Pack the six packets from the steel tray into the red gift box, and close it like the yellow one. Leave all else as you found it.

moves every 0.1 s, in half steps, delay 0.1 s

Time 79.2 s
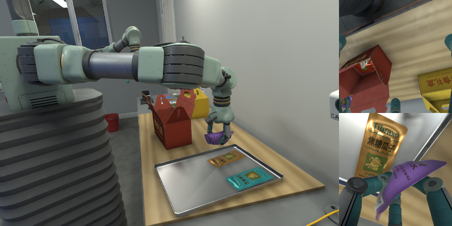C518 R541588410499600505468495594005t500491646i509506647m490505646e502511350 L452536513502600492468508594142t500582647i571459647m429459647e390502545

R486408501498484500500
R488434501498488500500t500504498i493495496m507496497
R492462500
hold
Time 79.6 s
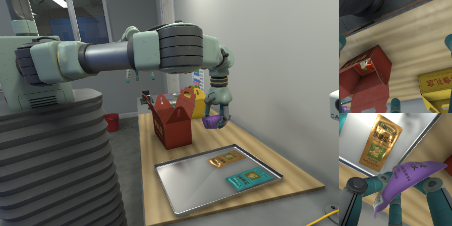C518 R538572411499600505458495591005t500491646i509506647m490505646e502503348 L452536513503600492468508594142t500582647i571459647m429459647e390502545

hold
R496494500
hold
hold
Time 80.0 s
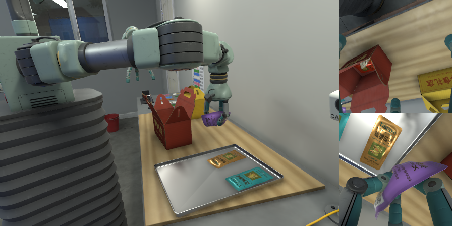C518 R538570411499600504457495590005t500491646i509506647m490505647e502502348 L452536513502600492468508594142t500582647i571459647m429459647e390502545

hold
hold
hold
Rt500505498
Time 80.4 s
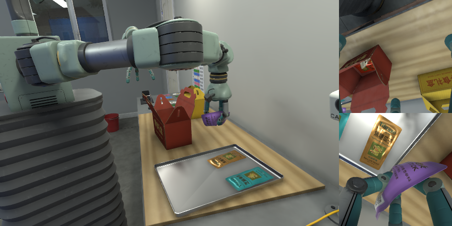C518 R538570411499600504457495590005t500491646i509506647m490506647e502502348 L452536513502600492468508594142t500582647i571459647m429459647e390502545

hold
hold
Ri493495496
hold
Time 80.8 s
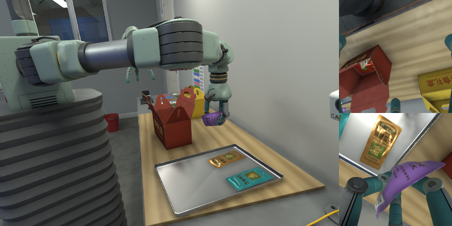C518 R538570411499600504457495590005t500491646i508506646m490506647e502502348 L452536513502600492468508594142t500582647i571459647m429459647e390502545

hold
hold
hold
hold
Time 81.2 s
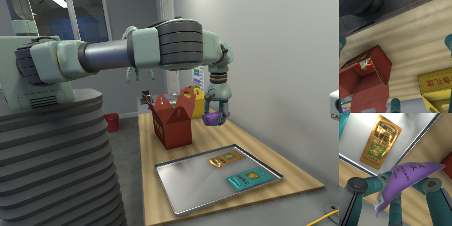C518 R538570411499600504457495590005t500491646i508506646m490506647e502502348 L452536513502600492468508594142t500582647i571459647m429459647e390502545

hold
hold
Rm507496496
hold
